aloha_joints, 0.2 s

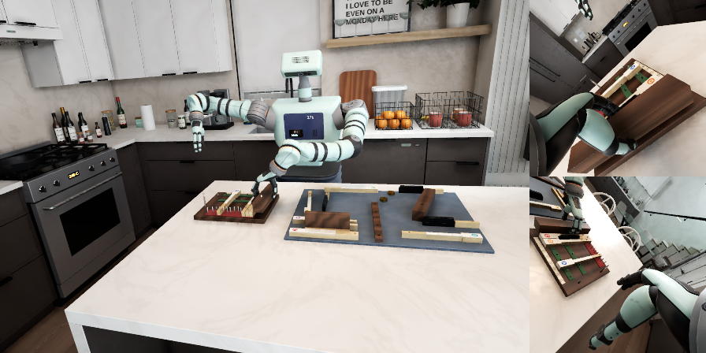R joints 135 119 -118 122 116 -70 33, 408 -392 1121, 0 0 -100, 97 25 0, 81, tips 13 -10 103, 20 89 104, 5 90 105. L joints 77 17 -47 58 110 -84 -13, 555 -72 972, -5 -3 -100, -11 99 -3, 41, tips 14 -12 105, 20 -66 105, 6 -67 105. Torso joints 262. Base. Camera 1667 286 1450, -90 -29 -33, -28 96 -8
[1.351, 0.291, -0.815, 1.013, 1.919, -1.461, -0.226, 0.51, 0.014, -0.012, 0.105, 0.020, -0.066, 0.105, 0.006, -0.067, 0.105, 2.350, 2.081, -2.053, 2.134, 2.021, -1.218, 0.573, 1.00, 0.013, -0.010, 0.103, 0.020, 0.089, 0.104, 0.005, 0.090, 0.105, 0.262, 0.000, 0.000, 0.000]

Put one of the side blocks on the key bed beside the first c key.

[1.351, 0.290, -0.815, 1.013, 1.919, -1.461, -0.226, 0.53, 0.013, -0.012, 0.105, 0.020, -0.067, 0.105, 0.006, -0.067, 0.105, 2.349, 2.081, -2.054, 2.134, 2.021, -1.218, 0.573, 1.00, 0.012, -0.010, 0.103, 0.020, 0.089, 0.104, 0.006, 0.090, 0.105, 0.262, 0.000, 0.000, 0.000]
